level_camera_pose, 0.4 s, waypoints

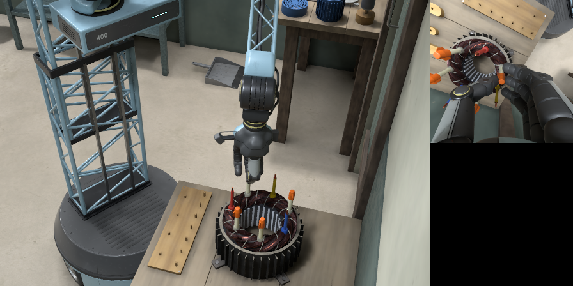R 103 1105 1072, -2 100 0, -9 0 100, 11, tips 0 -17 175, 30 11 176, 0 17 178, -30 11 176. Base. Camera 2140, 0 68 73, 100 -1 0
R526776518498600500491500600011t500500500i500500500m500500500r500500500 B500500500

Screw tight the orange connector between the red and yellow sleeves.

R526776518498600500557501582000t500507497i500501500m500493498
